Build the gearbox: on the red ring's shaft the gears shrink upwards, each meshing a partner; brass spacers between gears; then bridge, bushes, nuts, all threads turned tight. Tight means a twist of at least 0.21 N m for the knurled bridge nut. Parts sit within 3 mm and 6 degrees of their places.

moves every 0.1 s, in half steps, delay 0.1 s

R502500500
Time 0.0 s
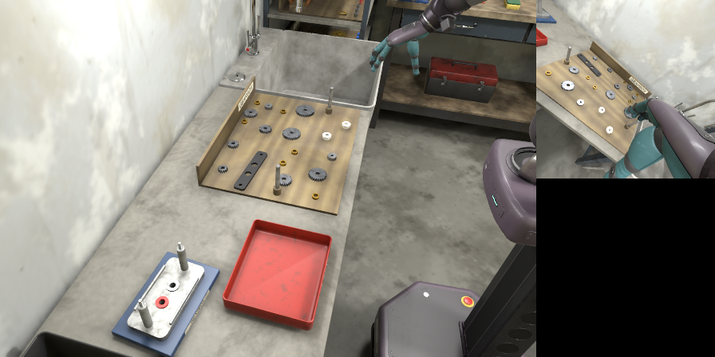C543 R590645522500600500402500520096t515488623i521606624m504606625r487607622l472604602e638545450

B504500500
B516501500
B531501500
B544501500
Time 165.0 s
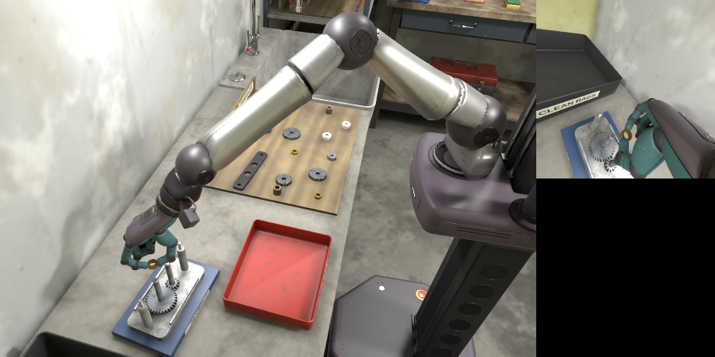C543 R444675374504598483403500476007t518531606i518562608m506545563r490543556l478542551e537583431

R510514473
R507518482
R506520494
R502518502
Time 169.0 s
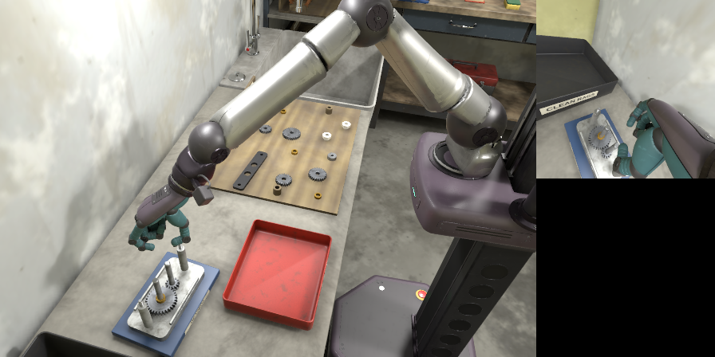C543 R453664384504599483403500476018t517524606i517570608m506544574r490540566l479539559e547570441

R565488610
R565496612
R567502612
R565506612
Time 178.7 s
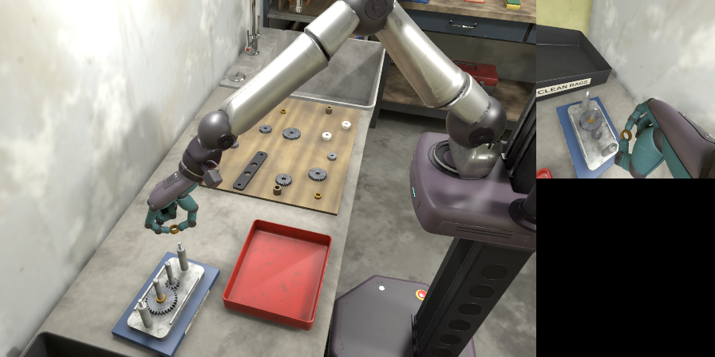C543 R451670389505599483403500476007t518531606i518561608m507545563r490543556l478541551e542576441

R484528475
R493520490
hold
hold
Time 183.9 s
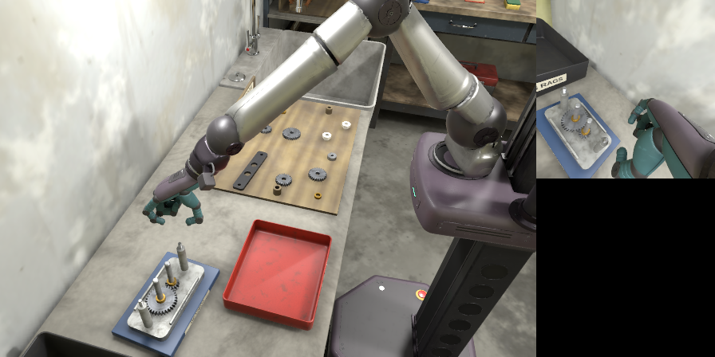C543 R453672403499598483400500507027t516518607i516576607m507544574r490540566l478539559e549567432

R522500595500544500500e525480460
R520504595500542500500
R520506593500542500500
R522508593500544500500
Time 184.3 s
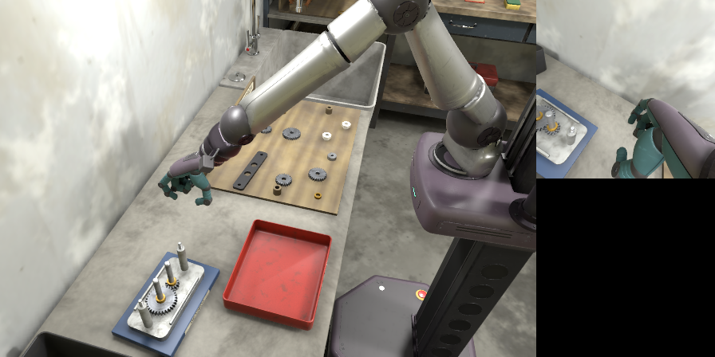C543 R456672419494598483406500534027t516518607i516576607m507544574r490540566l478539559e553564426

R522508593502544500500
R522510593502544500500
R520510593502544500500
R520512595500544500500
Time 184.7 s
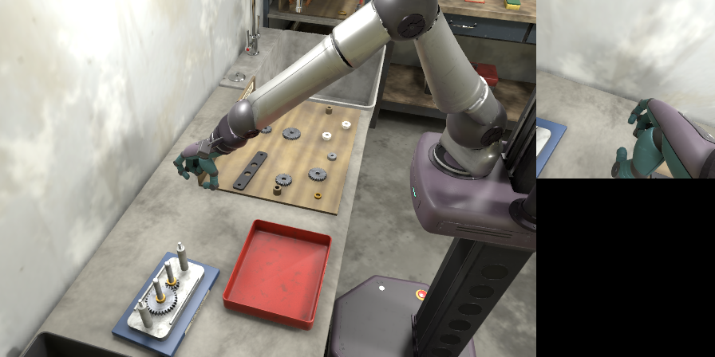C543 R459674436490598486419500558027t516518607i516576607m507544574r490540566l478539559e554565419

R520512595500544500500
R520514593500542500500
R522516593502542500500
R522518593502544500500
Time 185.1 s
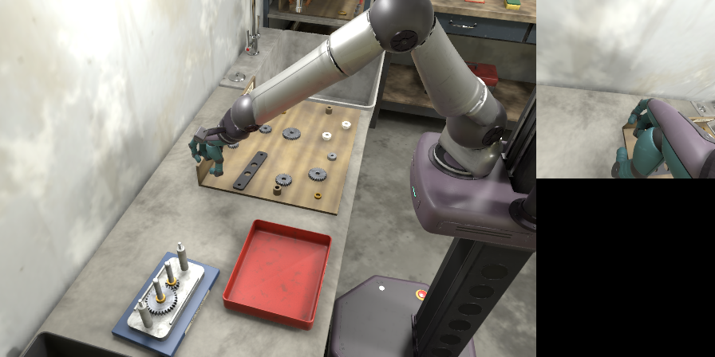C543 R463677453486598489438500578027t516518607i516576607m507544574r490540566l478539559e551568416

R520518593500544500500
R520518591500544500500
R520520593500544500500
R522522593500544500500
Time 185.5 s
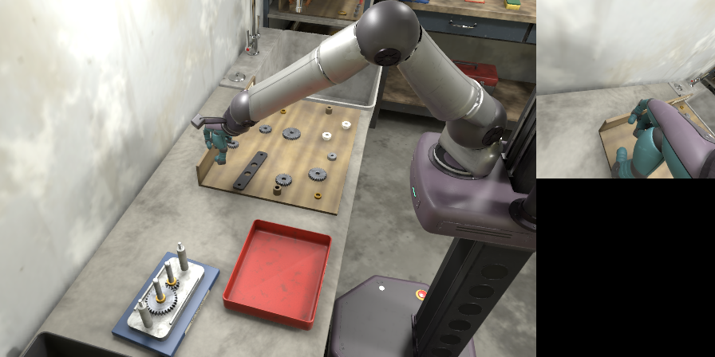C543 R466681470484598493462500592027t516518607i516576607m507544574r490540566l478539559e546574415

R520524593500544500500e465538520
R520526593500544500500
R520528593502542500500
R520530593502542500500
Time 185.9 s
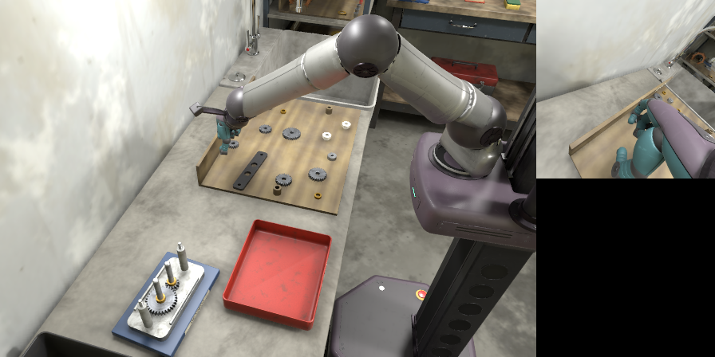C543 R469686487483598498488500599027t516518607i516576607m507544574r490540566l478539559e540581419

R520532593500542500500
R520536593500544500500
R520540587500540500500
R517542575500532500500
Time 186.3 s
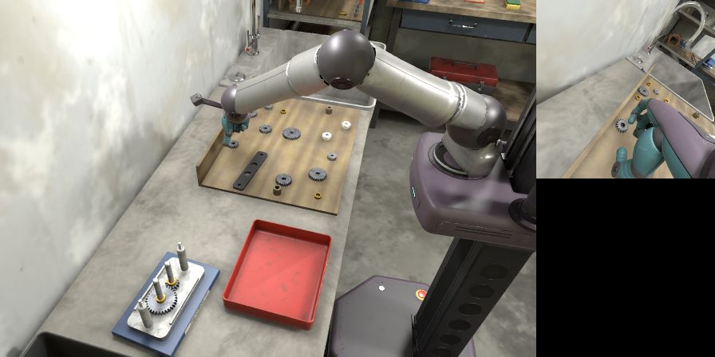C543 R472692504483599502515500599027t516518607i516576607m507544574r490540566l478539559e533591425

R514542563500520500500
R511540543500510500500
R508536528
R505522512
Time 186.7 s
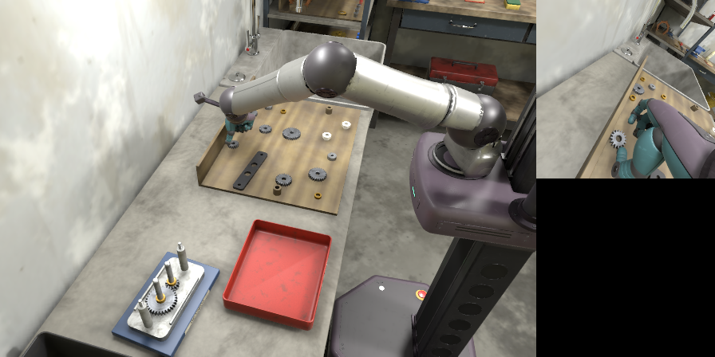C543 R474700513484599504524500597027t516518607i516576607m507544574r490540566l478539559e529598431

hold
hold
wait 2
R502504502
R502512500
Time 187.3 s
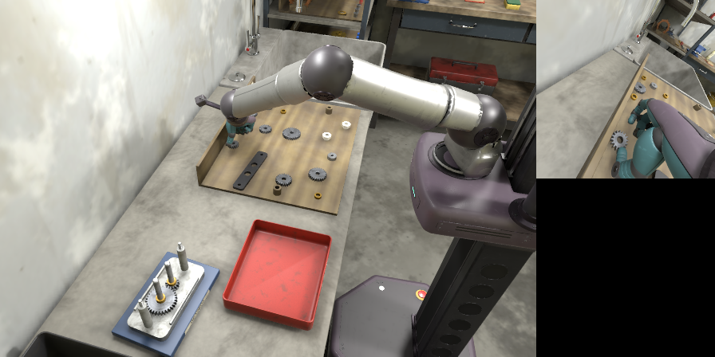C543 R474701513484599504524500597027t516518607i516576607m507544574r490540566l478539559e529600432

R502524500
R502532500
R502532500
R502524500
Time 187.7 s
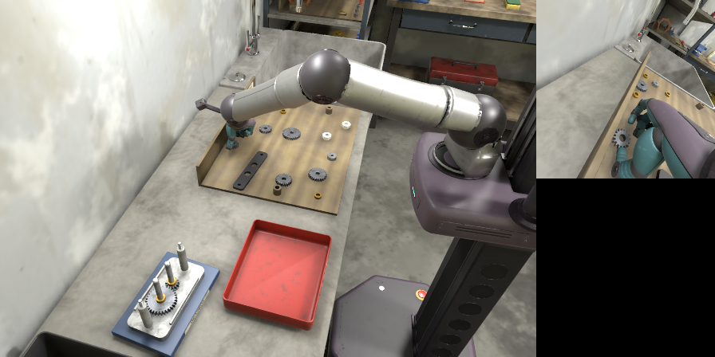C543 R474706513484599504524500597027t516518607i516576607m507544574r490540566l478539559e528603432

R502516500
R502510502
R502506502
hold
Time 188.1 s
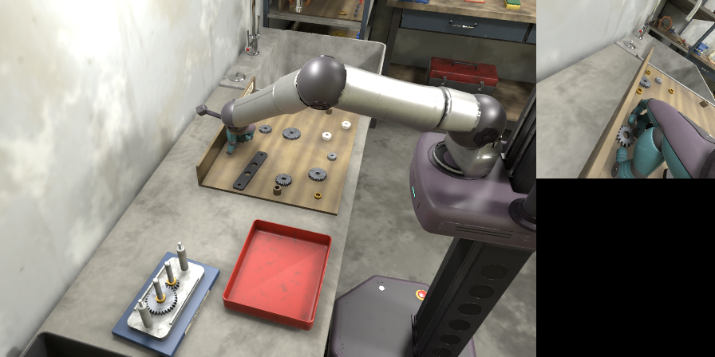C543 R474709513484599504524500597027t516518607i516576607m507544574r490540566l478539559e527605432

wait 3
R502500500
hold
hold
R502502500t500505500i500495500
hold
R504502500i500495500
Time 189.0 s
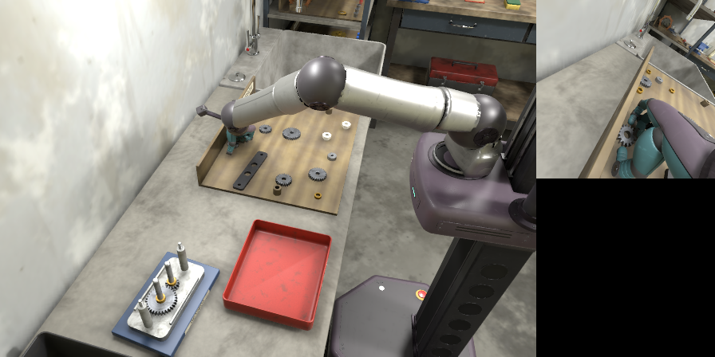C543 R474709513483599504524500597022t516521606i517572607m507544574r490540566l478539559e527605432

Ri500495500
Ri500495500
Rt499497500i500495500
Ri500495500
